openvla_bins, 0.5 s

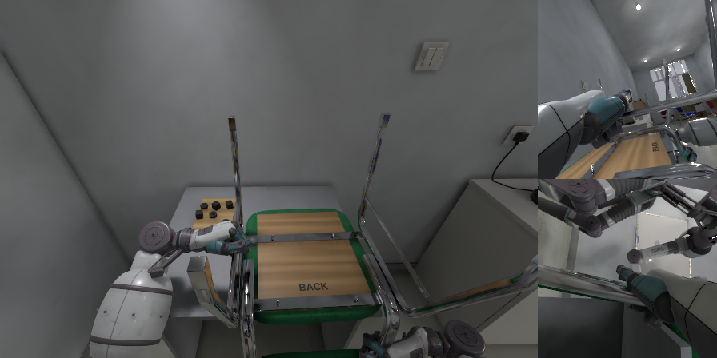R 252 448 650, -73 -4 69, -69 11 -72, 0, tips 86 117 98, 32 59 96, 7 50 69. L -41 210 597, 78 59 21, -62 75 21, 0, tips 71 -123 96, 32 -57 70, 7 -56 68. Base. Head 0 35. Camera 1401, 0 -81 -58

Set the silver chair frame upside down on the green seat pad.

129 125 132 126 132 131 0 128 128 128 128 128 128 128 128 128 129 122 136 127 130 131 0 128 128 128 128 128 128 128 128 128 128 128 128 128 128
